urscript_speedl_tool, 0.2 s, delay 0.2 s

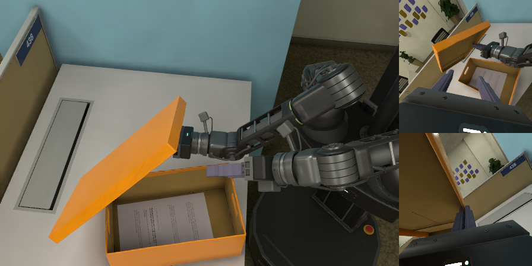R -139 948 699, -100 -1 8, 7 42 90, 3. L 74 782 487, -74 60 31, 68 64 36, 66. Camera 1264, 2 80 61, 100 -3 0

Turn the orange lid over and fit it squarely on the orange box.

speedl(in_tool([-0.005, -0.015, -0.004, 0.34, -0.05, -0.61]), a=5) # right
rq_move(255) # right
speedl(in_tool([0.009, -0.013, 0.033, -0.10, 0.24, 0.38]), a=5) # left
rq_move(109) # left
